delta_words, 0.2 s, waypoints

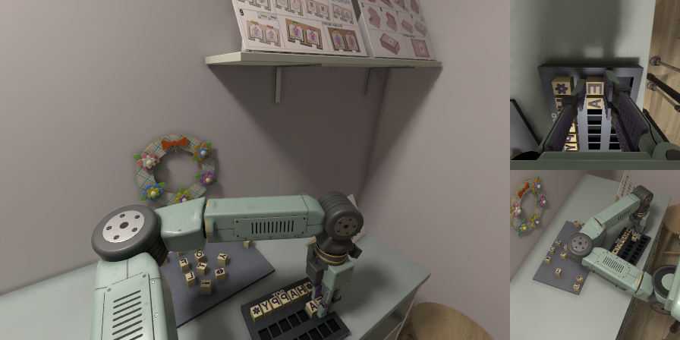R 157 490 333, 0 100 0, 41 0 -91, 23. Base. Camera 532, 0 41 91, 100 0 0

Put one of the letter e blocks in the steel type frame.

R right 0 open 7 B500500500
